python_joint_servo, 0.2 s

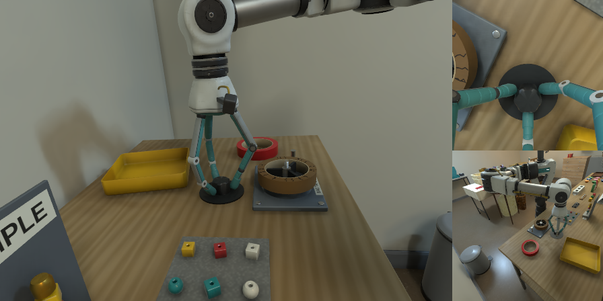R joints 105 29 -102 94 -84 82 -154, 540 -37 18, 0 0 -100, 80 60 0, 34, tips 0 -23 199, 21 12 200, -19 12 199. Torso joints 250. Base. Camera 184 258 270, 70 -62 -37, -68 -73 -8
arm.servo_j([1.839, 0.514, -1.777, 1.637, -1.464, 1.426, -2.686])
arm.gripper.move(0.034)
arm.move_thumb(0.000, -0.023, 0.199)
arm.move_index(0.021, 0.012, 0.200)
arm.move_middle(-0.019, 0.012, 0.199)
torso.move(0.250)
base.move(0.000, 0.000, 0.000)

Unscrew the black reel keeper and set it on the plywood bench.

arm.servo_j([1.860, 0.516, -1.763, 1.637, -1.443, 1.450, -2.689])
arm.gripper.move(0.038)
arm.move_thumb(0.000, -0.026, 0.199)
arm.move_index(0.022, 0.012, 0.200)
arm.move_middle(-0.021, 0.013, 0.199)
